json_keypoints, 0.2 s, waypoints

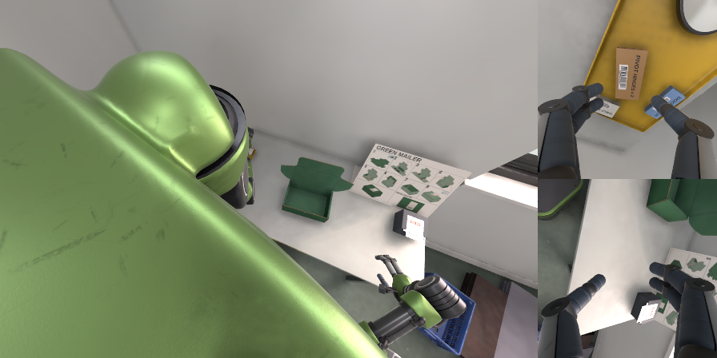R 428 -198 187, 33 48 -82, 47 67 58, 60, tips 0 -39 145, 12 38 147, -12 38 146. L 308 671 78, 9 12 -99, -82 57 -1, 66, tips 0 42 146, 12 -41 147, -12 -41 147. Base. Head 52 62. Camera 72 54 964, 29 37 -88, 79 -61 0
{"right": {"points": [388.8, -255.3, 285.2, 409.2, -224.9, 164.0, 446.8, -171.2, 210.5], "thumb": [0.0, -39.4, 145.3], "index": [11.5, 38.1, 146.5], "middle": [-11.5, 38.0, 146.5]}, "left": {"points": [296.9, 657.1, 196.9, 272.3, 695.6, 78.0, 342.9, 647.0, 78.5], "thumb": [0.0, 42.0, 145.7], "index": [11.5, -40.9, 146.7], "middle": [-11.5, -40.9, 146.7]}, "base": [0.0, 0.0, 0.000], "head": [0.911, 1.083]}

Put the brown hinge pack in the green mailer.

{"right": {"points": [388.7, -255.7, 285.0, 409.2, -225.1, 164.0, 446.6, -171.6, 210.3], "thumb": [0.0, -39.8, 145.4], "index": [11.5, 37.8, 146.5], "middle": [-11.5, 38.1, 146.2]}, "left": {"points": [296.4, 659.4, 193.2, 271.2, 698.4, 74.5, 342.7, 650.0, 74.8], "thumb": [0.0, 41.7, 145.7], "index": [11.5, -40.6, 146.5], "middle": [-11.5, -41.3, 146.7]}}
